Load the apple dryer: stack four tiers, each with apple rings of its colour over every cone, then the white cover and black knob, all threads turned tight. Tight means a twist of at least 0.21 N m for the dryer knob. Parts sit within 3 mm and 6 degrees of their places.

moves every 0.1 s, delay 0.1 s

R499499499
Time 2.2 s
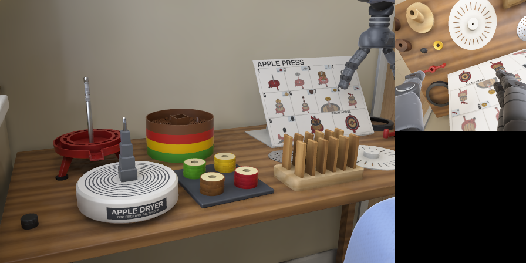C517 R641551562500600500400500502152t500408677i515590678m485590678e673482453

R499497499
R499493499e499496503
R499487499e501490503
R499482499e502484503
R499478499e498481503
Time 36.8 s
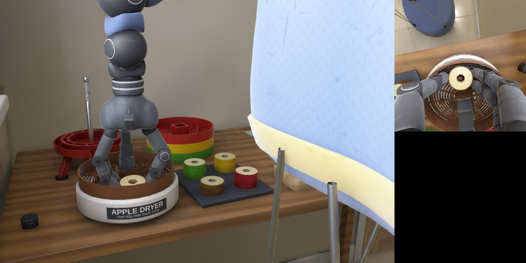C517 R466580431499600500401499488052t500462677i515536678m485537678e541444491

Rt500499500m500501500
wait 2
R500493498
R500482498
R506473500500497500500
R518470501499493499500
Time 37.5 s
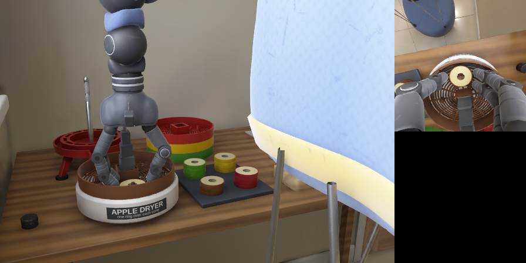C517 R466577431499600500401499488055t500461677i515538678m485538678e541442492

R530475504498488499500e530478514
R537483508497483499500e536482516
R540491512497481499500e539488517
R539495515497480498500e539491517
R537499518497480498500e535493513
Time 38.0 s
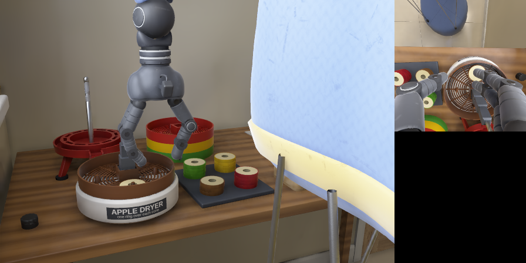C517 R481566434500600497406499465055t500461677i515538678m485538678e556432498

R536502521497480497500e536493513
R534505524497481497500
R532508526498481497500
R527513526498480498500
R522520525498480497500e516505506
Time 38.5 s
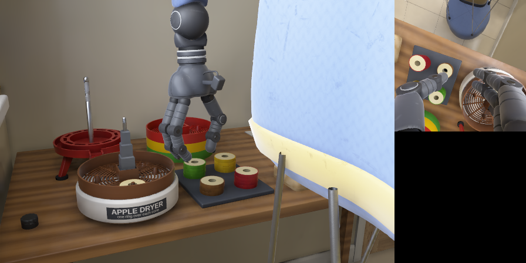C517 R500568446505600493425499434055t500461677i515538678m485538678e575429504

R516523520499484497500e507508504
R508521511500491498500e500511502
R503515503500496499500e500511502
R501507500e500506501
hold
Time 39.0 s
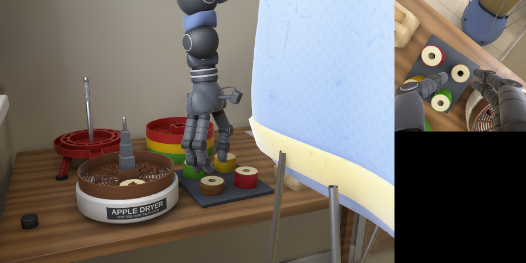C517 R508579455510599492442499418055t500461677i515538678m485538678e578433506

hold
hold
hold
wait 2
R498505499t500495500i500505500m500504500
R497512499
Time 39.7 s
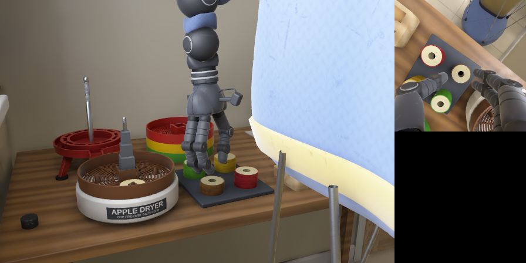C517 R508579455510599492442499418055t500461677i515538678m485538678e578433506

R498518498i500504500
R499519498501500501500
R499516499
R500512499
R500507498500500500500
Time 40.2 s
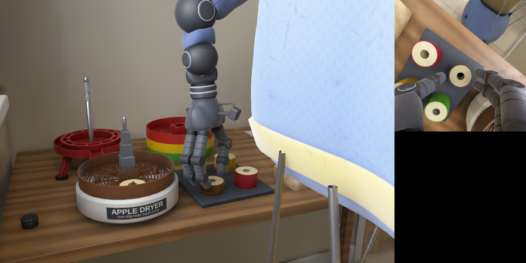C517 R507588455509599493442499418063t500456677i515542678m485542678e576440506

hold
R500499499
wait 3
Rt500505500i500495500m500495500
hold
Rt500505500i500495500m500495500
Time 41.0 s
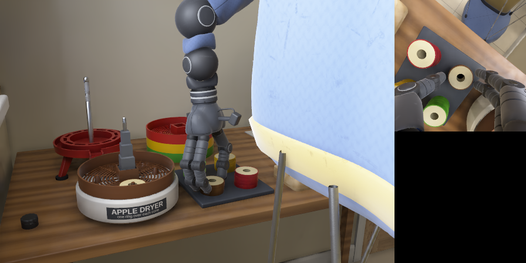C517 R507590455509599493442499418062t500457677i515542678m485541678e576442506

Rt500505500i500495500m500495500
Rt500505500i500495500m500495500
Rt500501500i500495500m500495500
Ri500500499m500495500
Rt500504499i500498500m500499500
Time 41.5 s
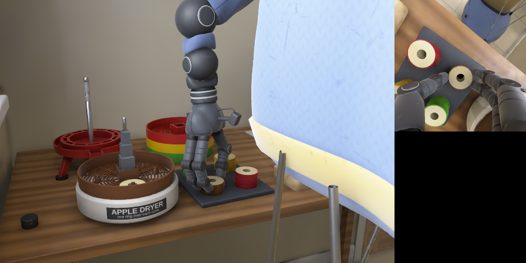C517 R507590455509599493442499418050t500462677i515536678m485534678e576442506

Rt500507498i500498499m500499499
Ri500497500
R500494501t500505499m500498499e500494499
R500486505i500496499m500497499
R498477515500502500500
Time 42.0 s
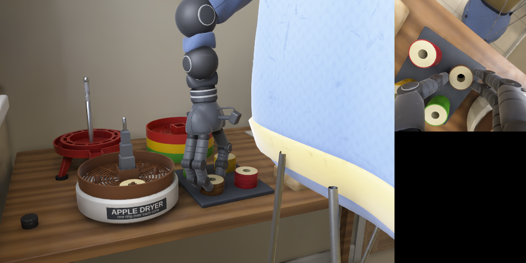C517 R507588456509599493442499418049t500464676i515536678m485534678e576441506

R496471528501504501500
R489467536502506502500
R479464535502508502500e510477499
R466466527502509502500e496478496
R456470516502508502500
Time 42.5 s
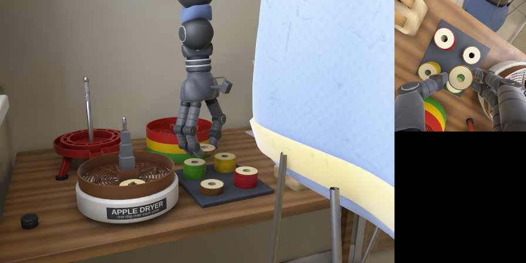C517 R501573472506600494434499425049t500464676i515536678m485534677e583430507

R449477505502508502500
R447485496503508502500
R446494487503508502500e457505487
R447502480503508502500e454509485
R450507476503508502500e455513484
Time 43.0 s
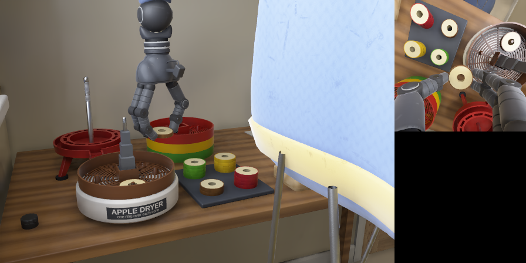C517 R474565472502600497424499435048t500464676i515536678m485534677e567427501

R455511474503508502500e460518485
R465511477502506502500e468516487
R476510483
R487505490
hold
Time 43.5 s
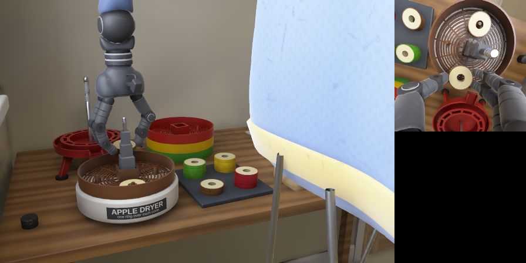C517 R455570462500600500418500443048t500464676i515536678m485534677e547433494

hold
R500499499500500501500
hold
hold
hold
hold
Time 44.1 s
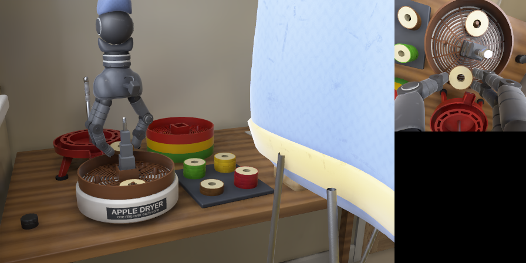C517 R455571461499600500418499443048t500464676i515536678m485534677e547434493

R499505498
R499511498
R499515499
R499514499
R499513499
R500511499
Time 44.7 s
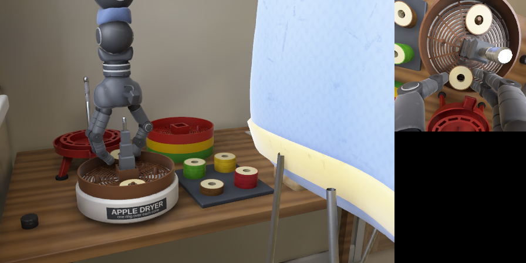C517 R454576461499600499418499443048t500464676i515536678m485534677e545438493

R500506499
hold
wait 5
R500499499
hold
R500499499
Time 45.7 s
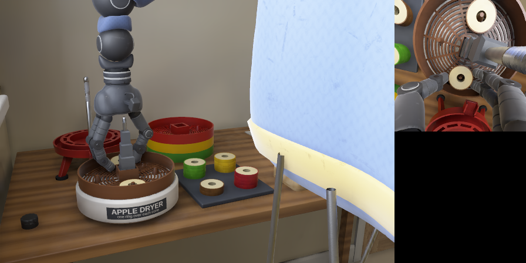C517 R454580461499600500418499443048t500464676i515536678m485534677e545441493

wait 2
R500499499t500502500i500498500m500499500
Rt500501500i500499500m500499500
Rt500498500i500502500m500502500
Rt500498500i500502500m500502500
Ri500502500m500502500
hold
Rm500502500
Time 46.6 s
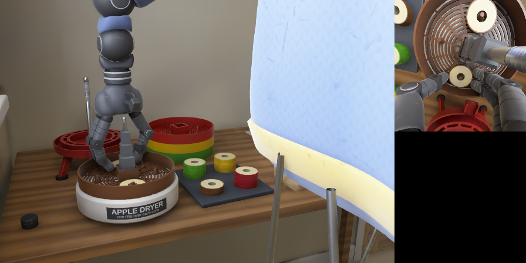C517 R454580461499600500418499443053t500461677i515538678m485536678e545441493

Rt500499500
R500493499
R500483499e499488498
R502472504500498499500
R508464514500493499500
R520463521499486499500
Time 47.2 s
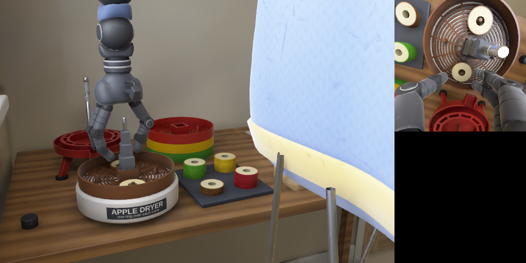C517 R455572463500600500419499441055t500461677i515538678m485537678e546436493

R534469520498478498500
R545480514497474497500e531474509
R552493504498473496500e529479508
R553505494498472496500e526488508
R551514487498472496500e520496507
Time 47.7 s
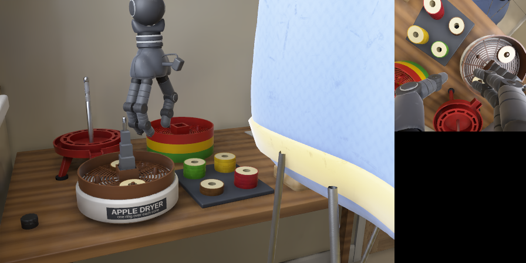C517 R477562470504600498450500413055t500461677i515538678m485538678e562421498

R547520483499473496500e512501505
R544526478499473496500e504505503
R541529476499474496500e499509502
R535528476500476496500e492513500
R527524479500482497500e492513500
